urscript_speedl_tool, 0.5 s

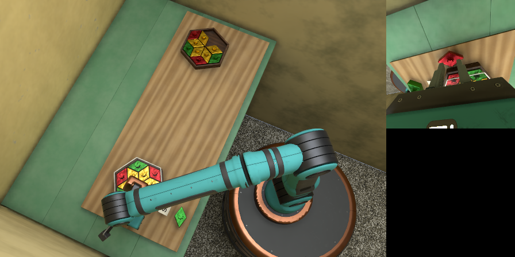R -189 1337 163, 0 100 0, -90 0 43, 30. Camera 1403, 2 94 34, 100 -2 0

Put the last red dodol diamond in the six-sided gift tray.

speedl(in_tool([0.000, 0.000, 0.021, 0.00, 0.00, 0.04]), a=5)
rq_move(187)
